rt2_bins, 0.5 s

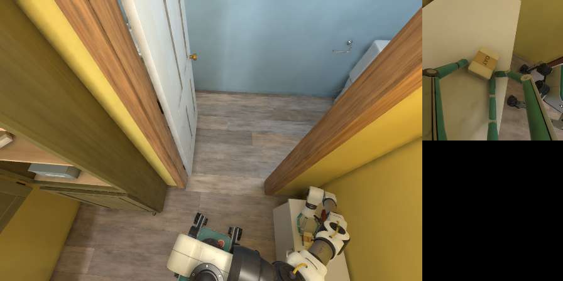R 316 -512 518, -68 -13 -72, -13 99 -5, 51, tips 0 -74 199, 10 5 200, -9 5 199. Base. Camera 96 12 1817, 45 16 -88, 33 -94 -1

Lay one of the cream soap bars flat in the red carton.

0 128 128 128 128 128 128 217 128 146 128 128 128 128 128 128 128 128 128 128
